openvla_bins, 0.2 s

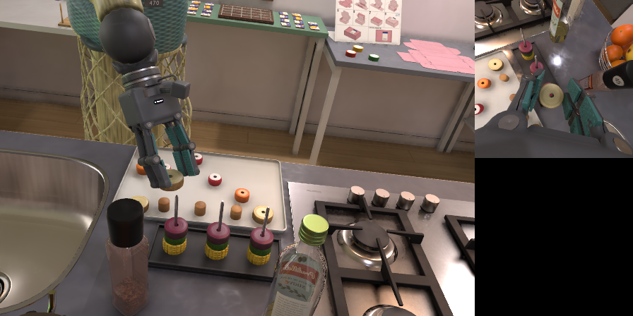R -109 23 677, 29 94 15, -72 32 -62, 45. Base. Camera 592, 11 -82 -56

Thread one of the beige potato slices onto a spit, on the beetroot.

135 136 124 128 128 128 98 128 128 128
